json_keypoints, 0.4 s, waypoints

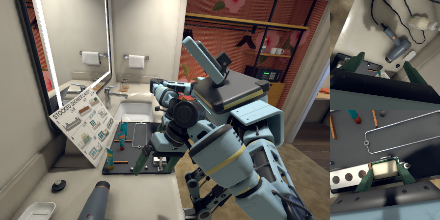R 388 -44 68, 41 -2 -91, -6 -100 0, 67. L 461 357 207, 41 0 -91, 85 37 38, 110. Base. Camera 509 704 567, -17 -90 -41, -99 15 8
{"right": {"points": [338.7, -41.7, 177.0, 390.7, -0.8, 67.9, 385.6, -87.7, 67.6]}, "left": {"points": [411.8, 357.1, 316.9, 516.0, 380.8, 232.0, 405.8, 332.7, 182.8]}, "base": [0.0, 0.0, 0.000]}

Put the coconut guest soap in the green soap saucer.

{"right": {"points": [338.7, -41.6, 166.8, 390.5, -6.1, 57.7, 386.0, -82.2, 57.4]}, "left": {"points": [411.6, 357.1, 316.8, 515.8, 380.8, 232.0, 405.6, 332.6, 182.7]}, "base": [0.0, 0.1, 0.000]}
